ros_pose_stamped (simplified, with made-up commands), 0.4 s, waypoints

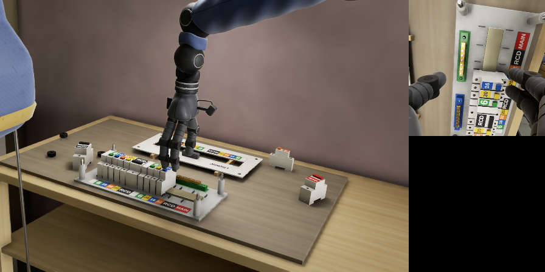R 559 -310 118, -2 2 -100, -100 3 2, 95, tips 0 -59 177, 15 58 178, -15 58 179. Base. Camera -532 -772 598, 89 32 -33, 37 -93 8
pose: {position: {x: 0.5587, y: -0.3103, z: 0.1179}, orientation: {x: 0.698, y: -0.716, z: -0.013, w: 0.001}}
gripper: {position: 0.0949}
thumb: {thumb_x: 0.0000, thumb_y: -0.0594, thumb_z: 0.1770}
index: {index_x: 0.0152, index_y: 0.0580, index_z: 0.1782}
middle: {middle_x: -0.0152, middle_y: 0.0581, middle_z: 0.1785}
base: {forward: 0.0000, left: 0.0000, turn_left: 0.000}

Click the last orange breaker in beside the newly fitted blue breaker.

pose: {position: {x: 0.6641, y: -0.3860, z: 0.1210}, orientation: {x: 0.502, y: -0.865, z: -0.007, w: 0.001}}
gripper: {position: 0.0950}
thumb: {thumb_x: 0.0000, thumb_y: -0.0604, thumb_z: 0.1769}
index: {index_x: 0.0152, index_y: 0.0581, index_z: 0.1782}
middle: {middle_x: -0.0152, middle_y: 0.0588, middle_z: 0.1785}
base: {forward: 0.0000, left: 0.0001, turn_left: 0.000}
